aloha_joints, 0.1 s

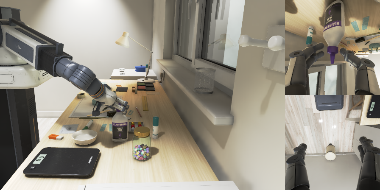R joints -25 115 109 0 -115 -65, 483 36 1157, 0 0 -100, 0 100 0, 126, tips 0 -75 146, 12 74 147, -12 74 147. L joints 51 74 63 -50 -83 15, 190 639 887, -63 44 -64, -57 -82 0, 38, tips 0 27 144, 12 -29 146, -12 -29 146. Torso joints 665. Camera 1076 679 1191, -96 6 -27, 6 100 2
[0.890, 1.300, 0.063, -0.878, -1.452, 0.254, 0.30, 0.000, 0.027, 0.144, 0.012, -0.029, 0.146, -0.012, -0.029, 0.146, -0.444, 2.015, 0.109, 0.000, -2.011, -1.127, 1.00, 0.000, -0.075, 0.146, 0.012, 0.074, 0.147, -0.012, 0.074, 0.147, 0.665]

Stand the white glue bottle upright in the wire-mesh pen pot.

[0.901, 1.291, 0.063, -0.880, -1.436, 0.253, 0.28, 0.000, 0.028, 0.144, 0.012, -0.028, 0.146, -0.012, -0.028, 0.146, -0.444, 2.015, 0.109, 0.000, -2.011, -1.127, 1.00, 0.000, -0.075, 0.146, 0.012, 0.074, 0.147, -0.012, 0.074, 0.147, 0.665]
